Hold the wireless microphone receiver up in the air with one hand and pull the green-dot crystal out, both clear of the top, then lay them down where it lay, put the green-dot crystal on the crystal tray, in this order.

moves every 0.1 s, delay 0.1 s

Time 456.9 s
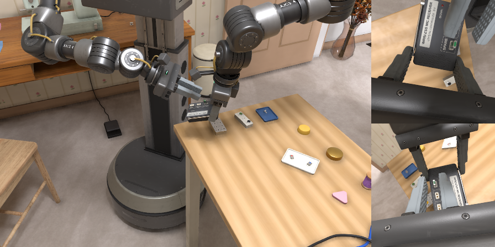C540 R510635446590542491483516403020e390610477 L520648441484597519518484597064e586563444

L499500500
hold
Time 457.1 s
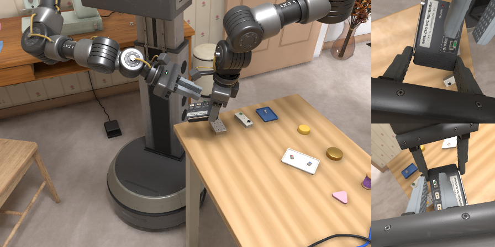C540 R510635446590542491483516403020e389610477 L519648441484597518518485597064e586563444

hold
R503504501
R507509501
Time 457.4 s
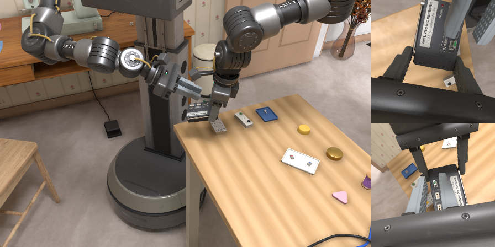C540 R510636446590542491482516403020e390610477 L519648441484597518518485597064e586563444

R511513502
R512515501500499501500
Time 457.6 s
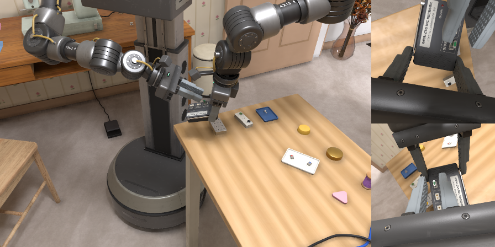C540 R513639446590542491483516403020e392611478 L519648441484597518518485597064e586563444

R509511501
R505506501
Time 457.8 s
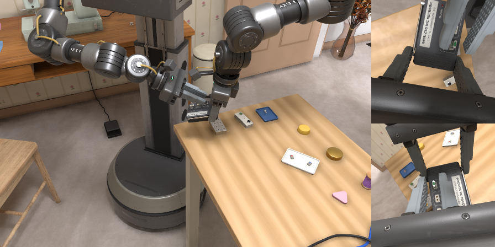C540 R514641446590543491483516403020e395611478 L520648441484597518518485597064e586563444

R502502501
hold
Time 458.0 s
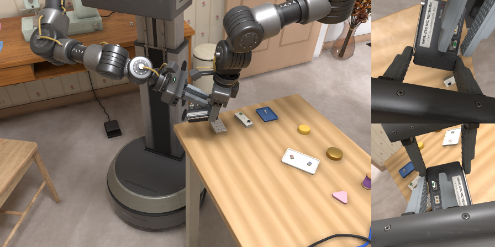C540 R515642446590543491483516403020e395612478 L520648441484597518518485597064e586563444

hold
R499500500500500500480
hold
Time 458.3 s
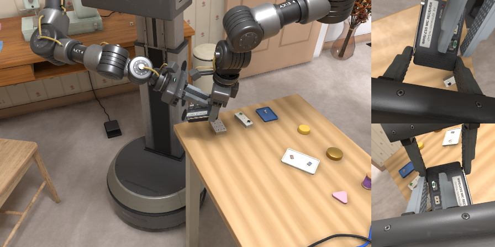C540 R515642446590543491483516403020e395612478 L519648441484597518518485597064e586563444

hold
hold
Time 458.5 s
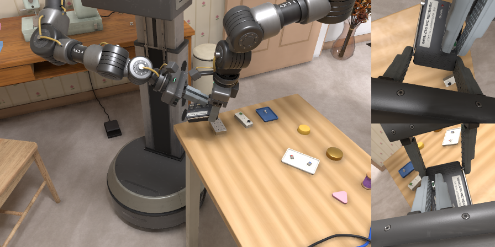C540 R515642446590543491483516403004e395612478 L520648441484597518517485597064e586563444

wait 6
R499498500
R498495500
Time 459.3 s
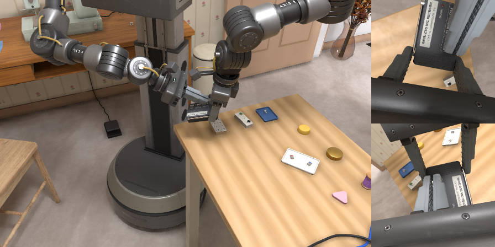C540 R515642446590543491483516403004e395612478 L519648441483597518517485597064e586563444

R497491500
R496487499
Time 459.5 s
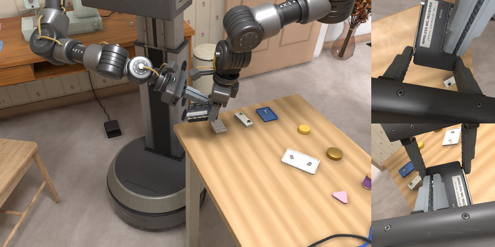C540 R514641446590543491483516403004e395611477 L519648441483597519518484597064e586563444

R495485499
R495487499
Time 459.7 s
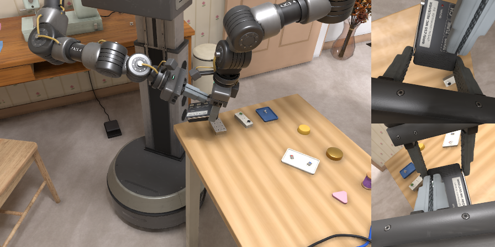C540 R514638446590543491483516403004e393610477 L520648441484597518518485597064e586563444

R496491499
R498495500
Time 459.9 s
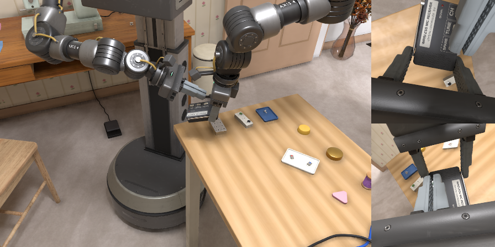C540 R513636446590543491483516403004e392609476 L519648441484597518518485597064e586563444

hold
hold
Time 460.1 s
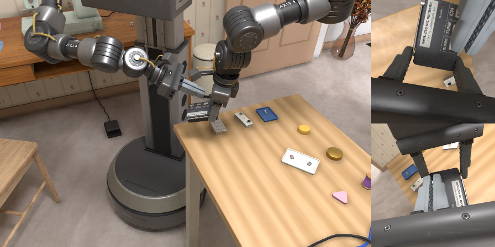C540 R512635446590543491483516403004e392609476 L520648441484597518518485597064e586563444

hold
L504502493500499500500
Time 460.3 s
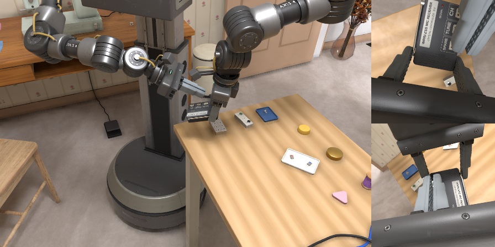C540 R512635446590543491483516403004e392609476 L520648441484597518518485597064e586563444

L508504485499498500500
L510506479498491500500
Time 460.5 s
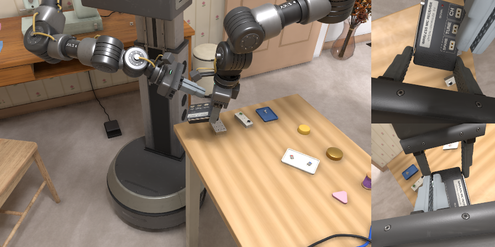C540 R512635446590543491483516403004e392609476 L521649437483597517515485598064e587563444

L510507477497485501500
L509506479496481501500
